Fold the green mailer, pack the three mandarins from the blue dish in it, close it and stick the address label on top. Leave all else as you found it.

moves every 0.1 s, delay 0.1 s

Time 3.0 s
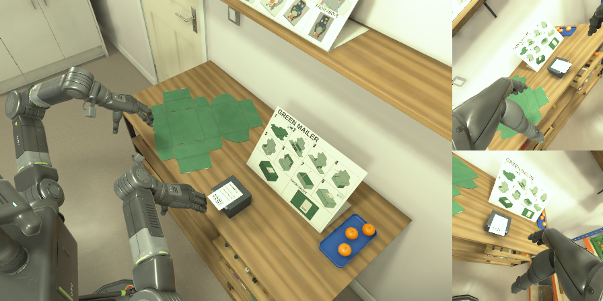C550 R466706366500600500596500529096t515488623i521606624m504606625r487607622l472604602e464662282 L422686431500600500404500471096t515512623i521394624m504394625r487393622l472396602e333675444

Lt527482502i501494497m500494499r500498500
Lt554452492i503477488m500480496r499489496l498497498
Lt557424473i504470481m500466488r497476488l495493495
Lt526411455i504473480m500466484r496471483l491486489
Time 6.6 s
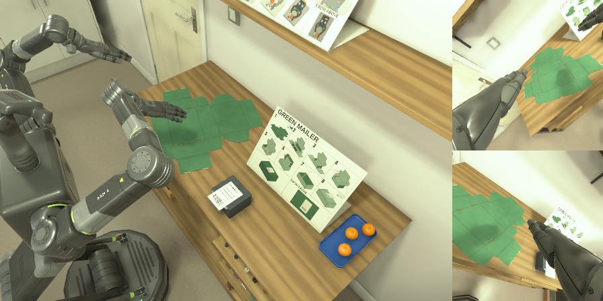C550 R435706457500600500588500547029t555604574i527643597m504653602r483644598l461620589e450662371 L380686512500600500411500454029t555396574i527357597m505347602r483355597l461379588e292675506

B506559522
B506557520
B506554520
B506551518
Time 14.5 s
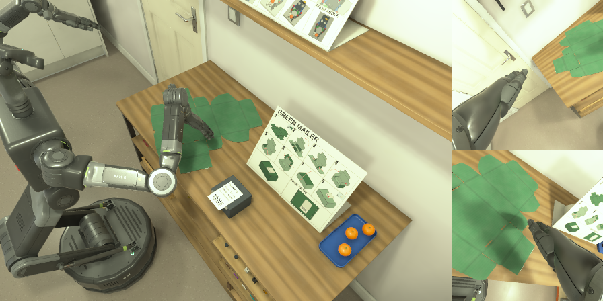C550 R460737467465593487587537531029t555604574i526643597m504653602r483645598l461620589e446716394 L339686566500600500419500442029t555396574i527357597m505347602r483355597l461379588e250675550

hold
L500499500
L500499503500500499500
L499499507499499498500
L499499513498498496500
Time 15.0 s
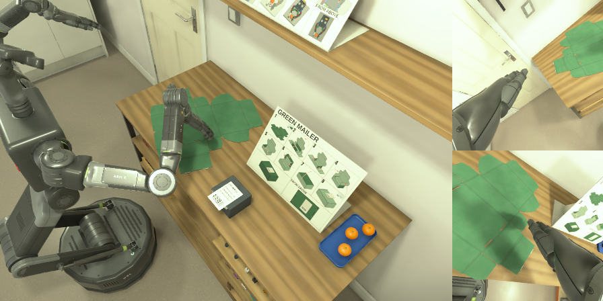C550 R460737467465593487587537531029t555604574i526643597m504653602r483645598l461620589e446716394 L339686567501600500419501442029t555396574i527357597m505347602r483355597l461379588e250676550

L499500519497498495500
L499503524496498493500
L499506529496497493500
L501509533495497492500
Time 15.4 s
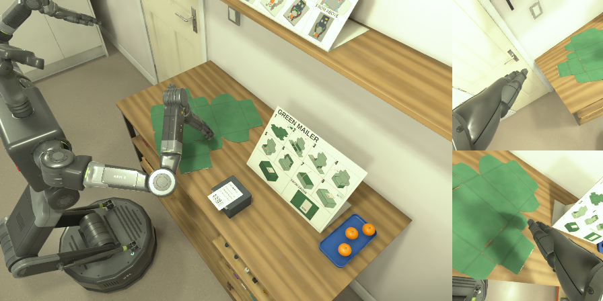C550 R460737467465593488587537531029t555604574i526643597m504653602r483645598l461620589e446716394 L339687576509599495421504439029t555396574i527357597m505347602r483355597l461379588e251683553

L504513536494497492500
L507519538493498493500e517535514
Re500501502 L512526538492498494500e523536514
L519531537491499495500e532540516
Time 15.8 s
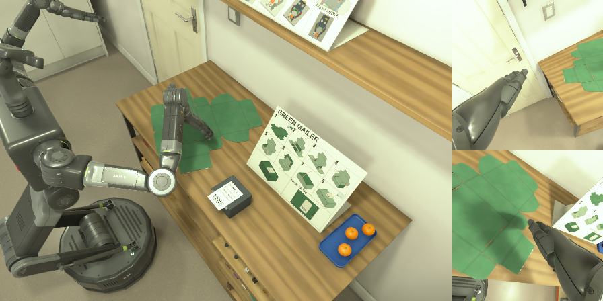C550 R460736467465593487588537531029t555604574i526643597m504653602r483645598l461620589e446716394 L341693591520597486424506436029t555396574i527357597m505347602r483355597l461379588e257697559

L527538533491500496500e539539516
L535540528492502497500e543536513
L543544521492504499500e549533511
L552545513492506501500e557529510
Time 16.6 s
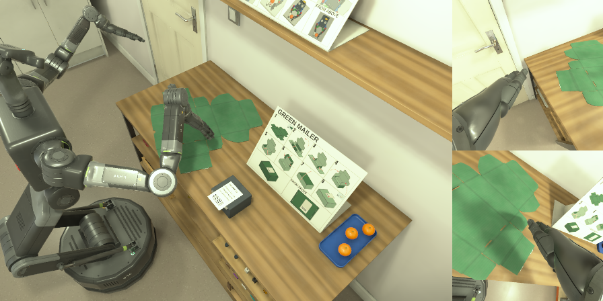C550 R460737467465593487587537531029t555604574i526643597m504653602r483645598l461620589e446716394 L378727605515591462416491446029t555396574i527357597m505347602r483355597l461379588e296722568

L568525472501513508500e565499491
L565519466504513509500e563494487
L562514462506514510500e561490484
L556508460507514510500e557486481
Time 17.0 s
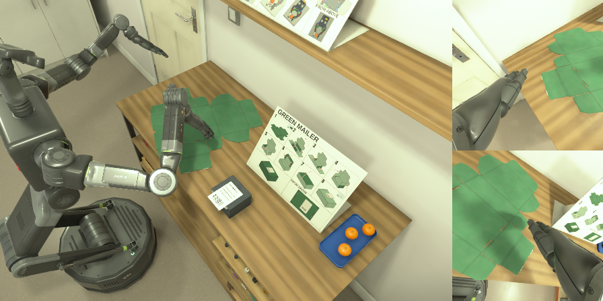C550 R460736467465593487587537531029t555604574i526643597m504653602r483645598l461620589e446716394 L408738591493593463409479464029t555396574i527357597m505347602r483355597l461379588e329721563

L549504461508513510500
L543499463509512509500
L536497466509511508500
L529496469509510507500
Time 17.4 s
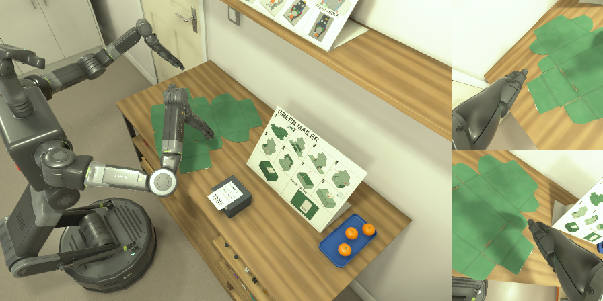C550 R460737467465593487587537531029t555604574i526643597m504653602r483645598l461620589e446716394 L424739578476594475407470476029t555396574i527357597m505347602r483355597l461379588e345715557

L523495473509509506500
L518494478508507505500
L513494483506505504500
L509495488505504503500
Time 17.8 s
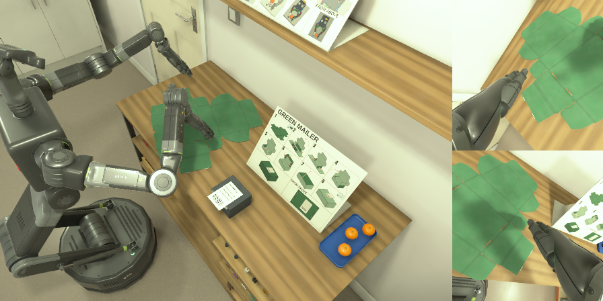C550 R460737467465593487587537531029t555604574i526643597m504653602r483645598l461620589e446716394 L433738569466593489408464483029t555396574i527357597m505347602r483355597l461379588e356709549

L505496492503503502500
L501497496502501501500
hold
hold
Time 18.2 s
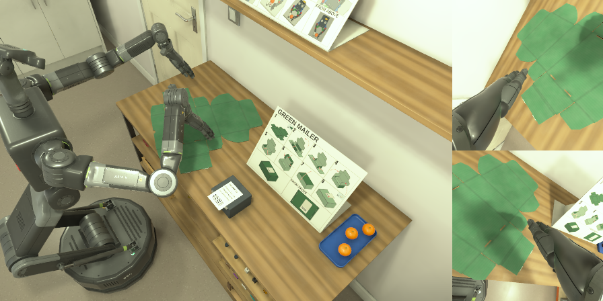C550 R460737467465593488587537531029t555604574i526643597m504653602r483645598l461620589e446716394 L435737566463593494409462485029t555396574i527357597m505347602r483355597l461379588e360706545

hold
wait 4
L497498500
hold
hold
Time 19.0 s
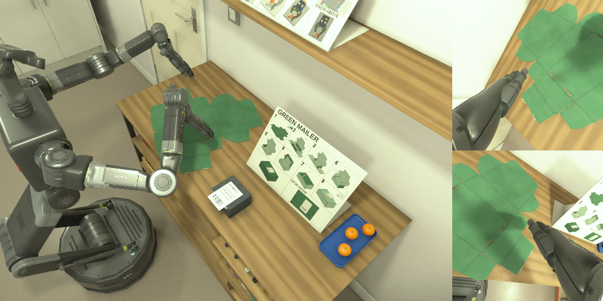C550 R460737467465593488587537531029t555604574i526643597m504653602r483645598l461620589e446716394 L435736566463593494409462485029t555396574i527357597m505347602r483355597l461379588e360706546

R499500500 L499500499
R500505500e500498497 L499506499
R500513500500501501500e500496493 L500514499
R501523501e500495490 L501524500
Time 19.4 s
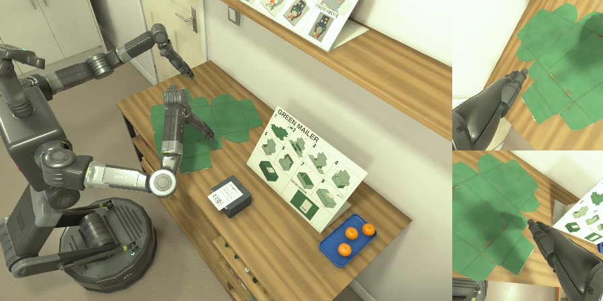C550 R461738467465593487587537531029t555604574i526643597m504653602r483645598l461620589e446716394 L435738566463593494409462485029t555396574i527357597m505347602r483355597l461379588e360707546

R502531501e499501491 L502530500
R502528501e498507493 L502528500
R501521501e498508497 L501521500
R500510500 L499510500
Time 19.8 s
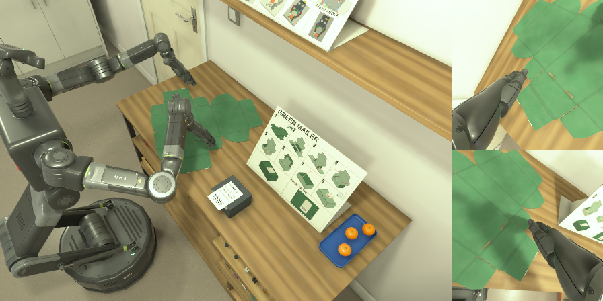C550 R462750467464592488587538530029t555604574i526643597m504653602r483645598l461620589e446716390 L436750566463593494409462485029t555396574i527357597m505347602r483355597l461379588e360712545

hold
L498499500
R498499500
hold
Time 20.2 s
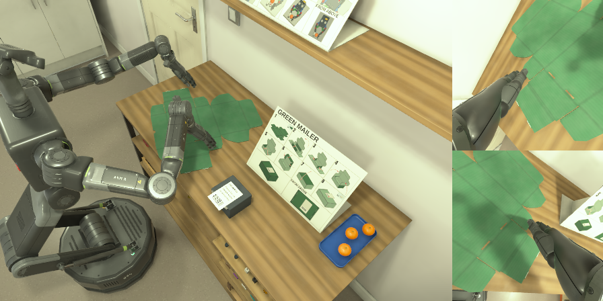C550 R462751467464592488587538530029t555604574i526643597m504653602r483645598l461620589e445717390 L436751566463593494409462485029t555396574i527357597m505347602r483355597l461379588e359714545

R499504500 L499504500
R498512500 L498512499
R498522500 L497522498
R497531500 L497531498
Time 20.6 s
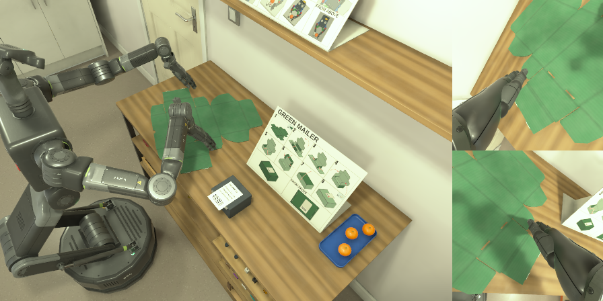C550 R462755467464592488587538530029t555604574i526643597m504653602r483645598l461620589e445718389 L436755566463593494409462485029t555396574i527357597m505347602r483355597l461379588e359715545

R497532499 L497532499
R497526500 L497527499
R498518500 L498518499
R498512500 L498512499
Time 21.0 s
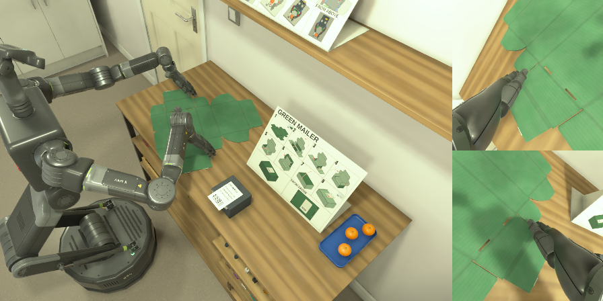C550 R461768467464592488587538530029t555604574i526643597m504654602r483645598l461620589e443724388 L435768565463593494409462485029t555396574i527357597m505347602r483355597l461379588e357723544

R498508500 L498508499
R498508500 L498507499m500501502
R499507500 L499507500m500501502
R500506500
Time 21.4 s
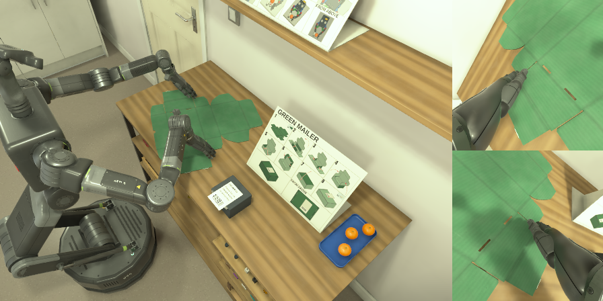C550 R460769468466593489588536530030t555604574i526643597m504655600r483645598l461620589e443725388 L435769565465593494408464484029t555396574i527357597m504345600r483355597l461379588e357724544

Rm501498503 Lm501502503
Rm501497504
hold
R499504500m501497503 L499504499m500501501
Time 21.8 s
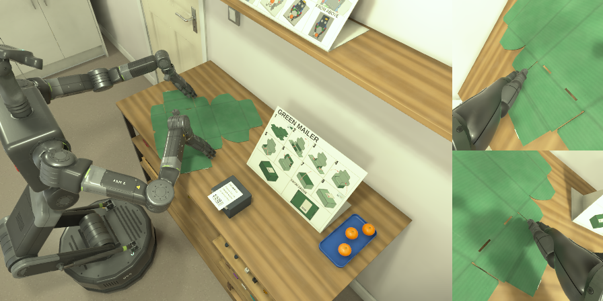C550 R461769468467594489589534531030t555604574i526643597m504655600r483645598l461620589e442725388 L435769565466594495407466484029t555396574i527357597m505345601r483355597l461379588e356725544

R496501501 L497501496
R492499503m502497504 L494498492
R489498505m502496505 L492498490m501502502
R487499505499499503500m503494507 L490499490m502503504
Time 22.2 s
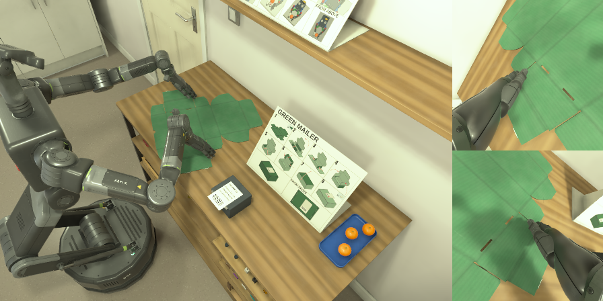C550 R459769468466593489589536530030t555604574i526643597m503656599r483645598l461620589e443726388 L435769563465593495408464484030t555396574i527357597m503344599r483355597l461379588e355726545

R487500501499497502500 L485499491499499502500m502504504
R487500498499496502500m503495506 L479500491499497501500m502505505
R487501495499495502500m502494506 L472500490499495501500m501504504
R485501494499494502500 L466500488499494502500m501504505
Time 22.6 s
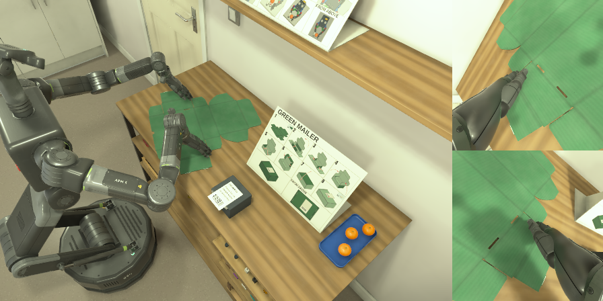C550 R455769469467593487587536533030t555604574i526643597m504655600r483645598l461620589e443726388 L429769560465593493408464482029t555396574i527357597m504346601r483355597l461379588e350731547

R484501494500492502500m502494507 L463500487499494502500m501505505
R483501494500492503500m502494507 L463500487499494502500m501505505
R484501495499493503500e500498494 L463501486499493502500
R484501495499493502500 L464501486499493502500m501505505
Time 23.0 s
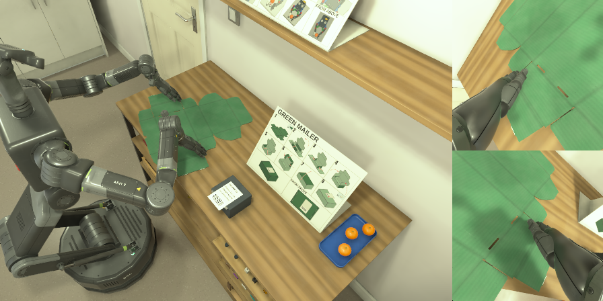C550 R450769466468593485584536541029t555604574i526643597m504654601r483645598l460620589e442726385 L415769555466593490410464474028t555396574i527357597m505348602r483355597l461379588e337739551

R483501495499492502500m502493507 L464501486499493502500
R483501495499492502500 L464501486499493502500m500505506
R483501495499492503500 L463501485499493502500m500505506
R483501495499493503500 L464501485499493502500e470500510
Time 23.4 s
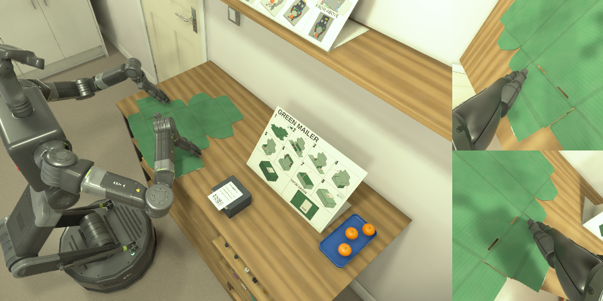C550 R444769464470593481579536550029t555604574i526643597m504653602r483645598l460620589e442725382 L399769548467594487414465464028t555396574i527357597m505348603r483355597l461379588e322746553

R483502495499493502500 L464501485498493502500m500503504l500501500e468491516
R482502496498492502500 L464501485498493502500e469489515
R482501497498492502500 L464501484498494502500m499503503e470489512
R483501497499493503500 L466500485499494502500m499504504l499496495e473491508
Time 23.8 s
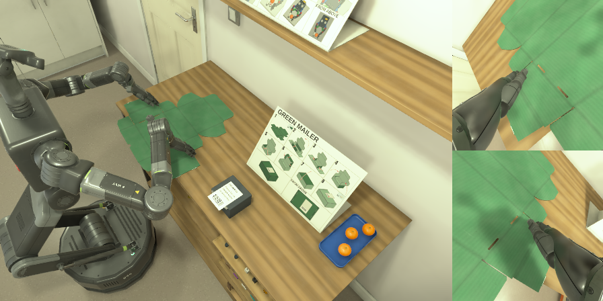C550 R438769463472593478574536556029t555604574i526643597m504653602r483645598l460620589e441726381 L386769542469594483417465456029t555396574i527357597m505346602r483355597l461382591e309743558

R486501497499494503500 L472501487499495502500e480495504
R490501497499495502500m503494506 L481501491499496502500m500503503e488499501
R494502498 L489501495
Rm503494506
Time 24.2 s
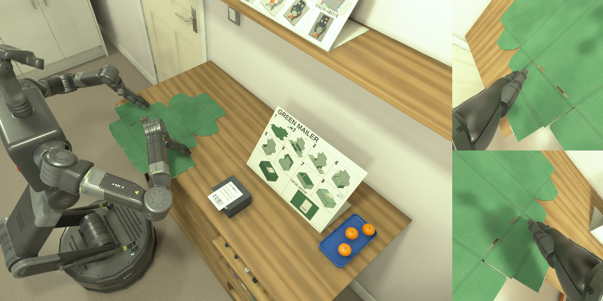C550 R435769462473594477571535561028t555604574i526643597m504652603r483645598l460620589e441726380 L378769539470594482420465452029t555396574i527357597m505347602r483355597l461379588e303741560

Rm502496505
L499500499
Rm502495506
R498496499m502496505 L499495500m499504504e503495503
R501486499 L500485502e505485508
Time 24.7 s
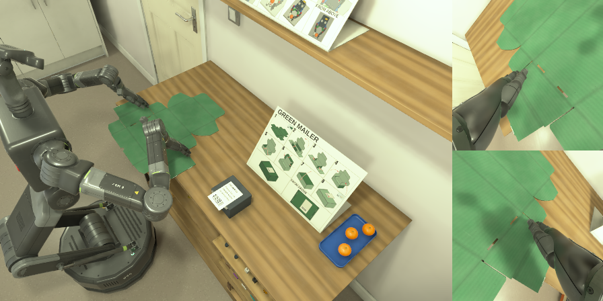C550 R435769462473594477571535561028t555604574i526643597m504652603r483645598l460620588e441726380 L378769539469593482420464452029t555396574i527357597m504346602r483355597l461379588e303741560

R500480499500497501500m502496504 L501479508499502499500e500481510
R497481497504493499500m500501499 L501481514500507495500m500498499e491484508
R491492494508489498500m499503496 L501491519500511492500m501497497e480490505
R486501493511487497500m498505495 L501500521501514489500e473496501
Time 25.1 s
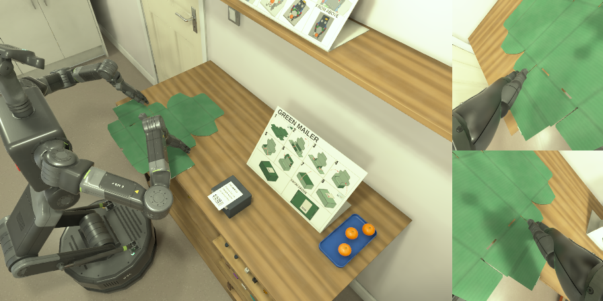C550 R435763462474594477568534565027t555604574i526643597m506649608r483645598l460620588e442723379 L379763542471594482417466456027t555396574i527357597m504349605r483355597l461379588e302735563

R485507493512486496500 L502506524501515488500e471501498
R486509494512486495500m499502498l500502497 L503509525501516487500m500499499
R487510495512486496500m500501498 L504509525501515487500
R487511496512485496500m500502498 L506509526501515487500
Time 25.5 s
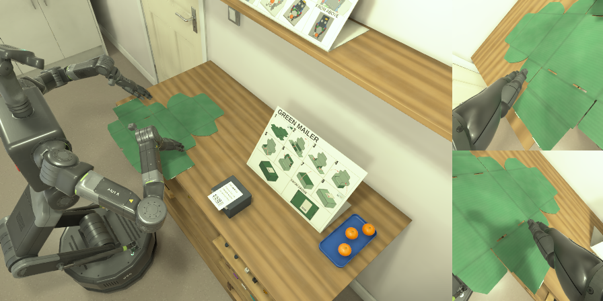C550 R430765460483598488556519581029t555604574i526643597m504654602r483645598l460621588e438724368 L380765552483598488405480474029t555396574i527357597m505347602r483355597l461379588e291735563

R487511497512485496500m500501499 L507510526501515487500
R488511498513485496500m500499501 L509510527501516487500
R489511499513485496500m500499501 L510510526501516487500
R490511500513486495500 L511509527501516487500
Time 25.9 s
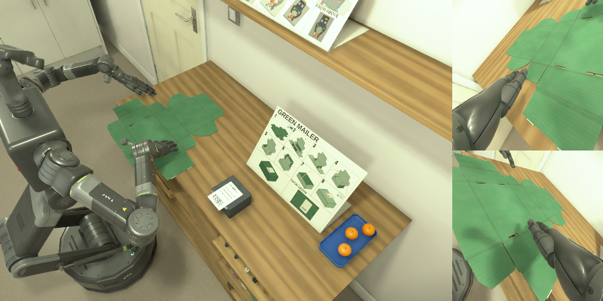C550 R424770459490599504535499594029t555604574i526643597m504654602r483645598l461620589e431722355 L384769564500600492400500498029t555396574i527357597m505346602r483355597l461379588e284735561

R490511502513486495500 L513510527502516487500
R490511503512485496500 L514509527502516487500
R491511504512486496500m500499500 L516510526501515488500
R490511505512486496500 L518510526501515489500
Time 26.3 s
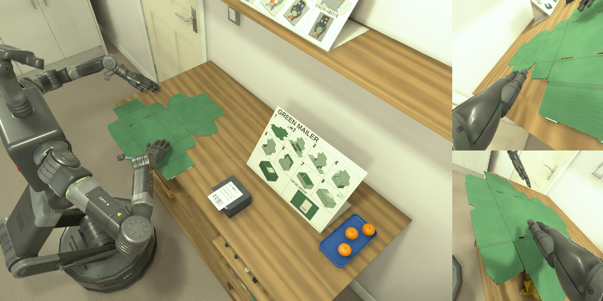C550 R421774460494598518517483597029t555604574i526643597m504654602r483645598l461620589e428722351 L389773574515599491403516518029t555396574i527357597m505346602r483355597l461379588e287738560

R484512503510488497500 L523514524501513490500
R477512499508491498500 L530518523502508493500
R468512494506494498500 L532520519501504496500
R461513489503496499500 L528518514
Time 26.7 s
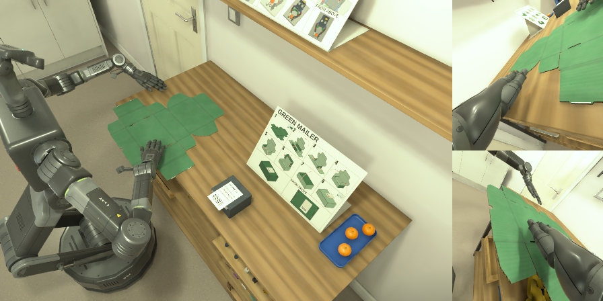C550 R415779462495595531499469595029t555604574i526643597m504653602r483645598l461620589e426723349 L399779584526596488411529534029t555396574i527357597m505346602r483355597l461379588e302743559

R461512487 L518513507
R467512489 L508506503
R479511493
R489510496
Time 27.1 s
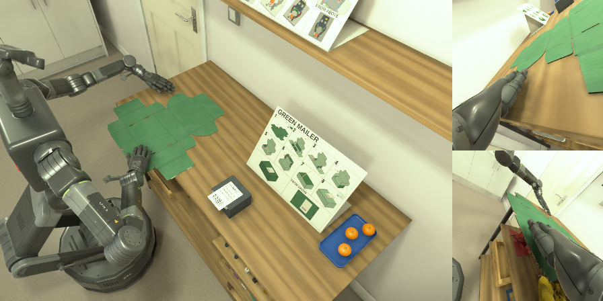C550 R400784458494594533496466594029t555604574i526643597m504653602r483645598l461620589e420728345 L408785587527596488411530536029t555396574i527357597m505346602r483355597l461379588e314743557

R496509498
R499510499m500499502l499502497
R500510499m500499502r500499501l499502497
R500508500m500500501l499502497
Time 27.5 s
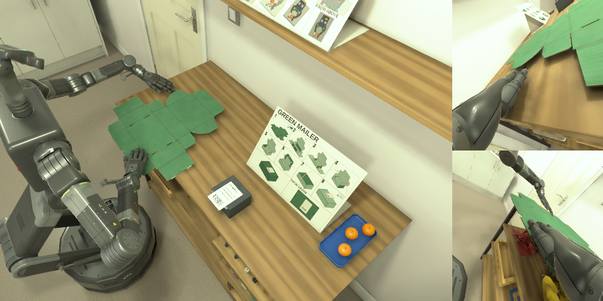C550 R397788457495594534496466594029t555604574i526643597m504653601r482646597l461621587e418731344 L408785588527596489411529536029t555396574i527357597m505346602r483355597l461379588e314743558

R500505500l500502496
Rl500502496
Rl500502496
Rl500501496
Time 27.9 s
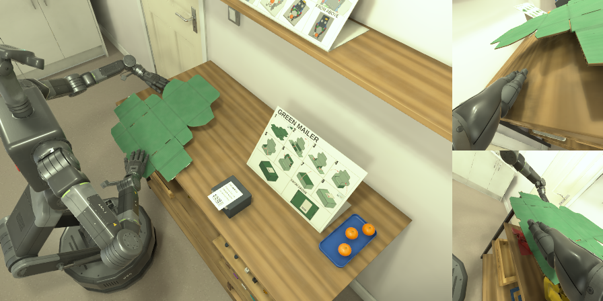C550 R397790457495594534496466594029t555604574i526643597m504653602r482646596l460622586e417732345 L408784588527596489411529536029t555396574i527357597m505346602r483355597l461379588e314743558

Rr500498502
Rr500498503l500499499
Rr500497504
Rl499501500 L501499500
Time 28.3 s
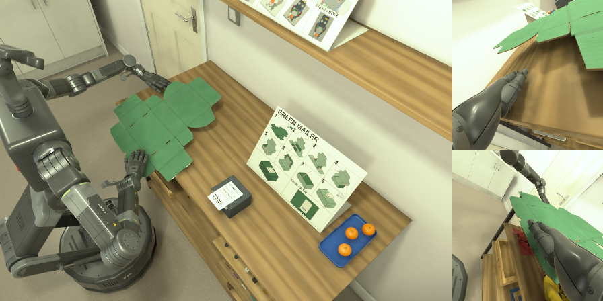C550 R397790457495594534496466594029t555604574i526643597m504654602r482646595l460623583e417732345 L408784588527596489411529536029t555396574i527357597m505346602r483355597l461379588e314743558

Rr500496504l500501501
Rl500500502
Rr500497503
hold
